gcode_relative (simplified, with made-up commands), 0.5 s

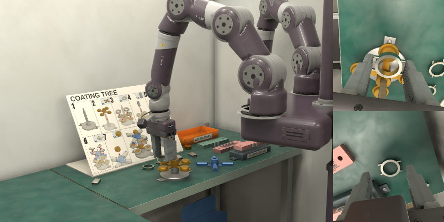R 327 -370 72, 0 0 -100, -47 -88 0, 56. L 409 180 83, -2 -6 -100, 98 -21 -1, 48. Base. Camera -443 1281 519, 59 -78 -20, -80 -60 -3

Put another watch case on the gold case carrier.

T1 G91 G1 X-0.1 Y-0.3 Z-19.2
T2 G91 G1 X0.0 Y0.0 Z0.0 A0.0 B0.0 C0.0 S38.2
